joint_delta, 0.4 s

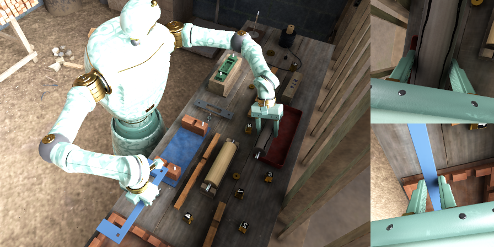R joints 122 56 -93 82 -128 127 -122, 573 -385 977, 0 -1 -100, 97 23 0, 21. L joints 112 29 -90 71 -114 78 -58, 722 145 947, 43 -25 -87, -90 -23 -38, 57. Torso joints 192. Base. Camera 898 -533 1833, -41 44 -80, 74 68 0

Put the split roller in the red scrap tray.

R501501499501500502499479 L472458510318550481352490
